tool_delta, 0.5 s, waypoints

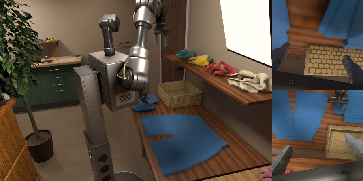R 162 203 1273, 0 100 0, -48 0 88, 110. L 78 725 1402, 67 71 21, -18 -12 98, 110. Base. Camera 822, -2 40 92, 100 6 0

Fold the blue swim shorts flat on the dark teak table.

R498502505498500501500 L515422489511517492500 B500500500
